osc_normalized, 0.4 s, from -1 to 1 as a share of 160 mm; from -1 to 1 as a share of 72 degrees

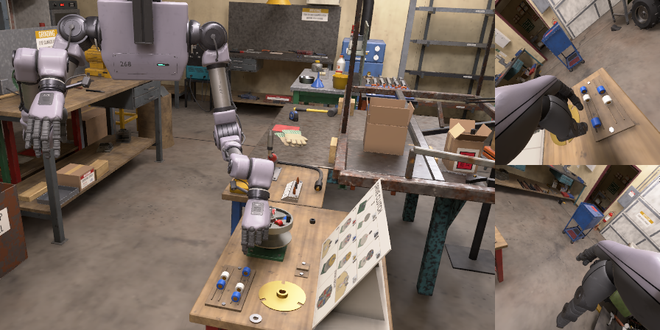R 477 -198 400, 0 0 -100, 100 0 0, 96, tips 15 -12 123, 26 105 124, 5 106 125, -16 106 122, -40 102 103. L 521 305 103, 0 1 -100, -96 27 1, 13, tips 15 -27 125, 22 -66 126, 5 -44 74, -11 -40 66, -27 -38 59. Base. Camera 1601 122 778, -92 14 -36, 14 99 4

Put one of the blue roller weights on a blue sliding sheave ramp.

[0.000, 0.000, 0.000, 0.000, 0.000, 0.000, -1.00, 0.000, 0.000, 0.000, 0.000, 0.000, 0.000, 0.000, 0.000, 0.000, 0.000, 0.000, 0.000, 0.000, 0.000, 0.000, 0.032, -0.016, -0.197, -0.002, 0.002, -0.025, 0.75, 0.000, 0.000, 0.000, 0.000, 0.000, 0.000, 0.000, 0.000, 0.000, 0.000, 0.000, 0.000, 0.000, 0.000, 0.000, 0.000, 0.000, 0.000]
